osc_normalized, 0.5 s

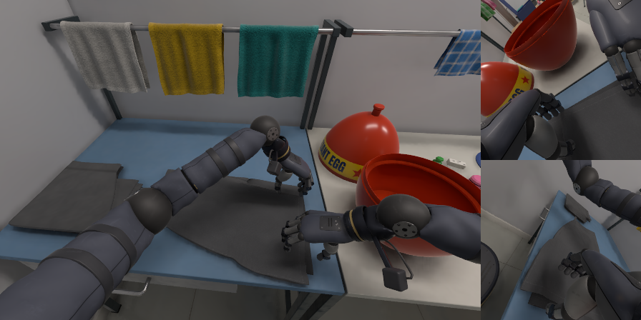R 352 -152 839, 3 10 -99, 29 95 10, 61, tips 14 9 124, 21 85 125, 4 85 125, -13 85 122, -28 87 110. L 530 -149 845, 0 7 -100, 3 100 7, 52, tips 15 -14 124, 21 -81 125, 4 -81 126, -12 -81 122, -27 -83 109. Base. Head 0 42. Camera 134 -1 1327, 74 0 -67, 0 -100 0

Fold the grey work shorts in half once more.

[-0.006, -0.017, -0.060, -0.017, 0.010, 0.017, -0.28, 0.000, 0.000, 0.000, 0.000, 0.000, 0.000, 0.000, 0.000, 0.000, 0.000, 0.000, 0.000, 0.000, 0.000, 0.000, -0.010, -0.155, -0.102, 0.005, 0.006, -0.107, -0.08, 0.000, 0.000, 0.000, 0.000, 0.000, 0.000, 0.000, 0.000, 0.000, 0.000, 0.000, 0.000, 0.000, 0.000, 0.000, 0.000, 0.000, 0.000, 0.000, 0.000]
